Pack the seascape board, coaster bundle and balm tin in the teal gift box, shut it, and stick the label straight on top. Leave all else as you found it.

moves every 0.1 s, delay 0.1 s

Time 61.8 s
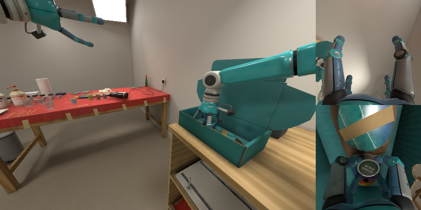C521 R557569354500600500404500529045t500471622i529500622m500530622r470500622e593494295 L443472346554493584418472550126t500573623i573500623m500427623r427500623e368493249

Rm502481493 L480554501469491502500e499508495
Rm502481493 L485556491468495503500e498507494
Rm502481493 L489555482469499504500e498507494
Rm502481493 L491551476470501504500e498507494
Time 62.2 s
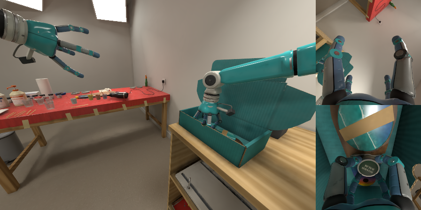C521 R557569354500600500404500529045t500471622i529500622m500530622r470500622e594494295 L435494346544529585413491548126t500573623i573500623m500427623r427500623e367497247

Rm502481493 L493546470471503503500e498507493
Rm502481493 L495539466473506502500e498506493
Rm502481493 L497533464474508501500e498505494
Rm502481493 L499526463476509501500e499504496
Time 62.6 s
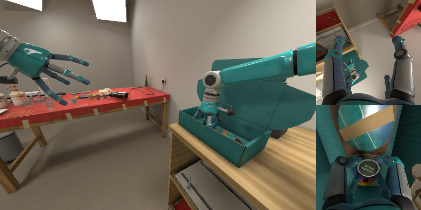C521 R557569354500600500404500529045t500471622i529500622m500530622r470500622e594493295 L432517331546566559416512553126t500573623i573500623m500427623r427500623e366500244

Rm502481493 L500521464479509500500e499505495
Rm502481493 L500515466482509499500e499505495
Rm502481493 L500511469485509499500e499504496
Rm502481493 L501507473487509499500e499503497
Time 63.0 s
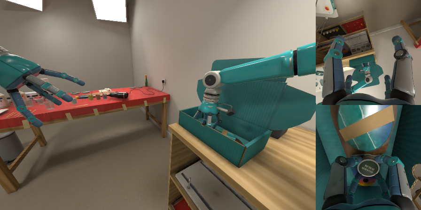C521 R557569354500600500404500529045t500471622i529500622m500530622r470500622e594493295 L432526315553580529424529558126t500573623i573500623m500427623r427500623e365502241

Rm502481493 L501504477489508498500
Rm502481493 L500502481492506498500
Rm502481493 L500501486495505499500
Rm502481493 L500499491497503499500
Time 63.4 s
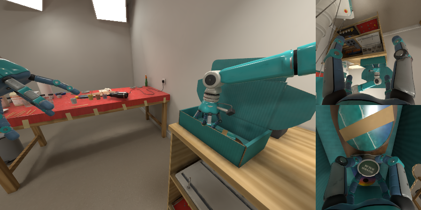C521 R557569354500600500404500529045t500471622i529500622m500530622r470500622e594493295 L432529305557581512431540561126t500573623i573500623m500427623r427500623e365502240

Rm502481493 L500499496498501500500
Rm502481493
Rm502481493
Rm502481493 L501498499
Rm502482493r516500494
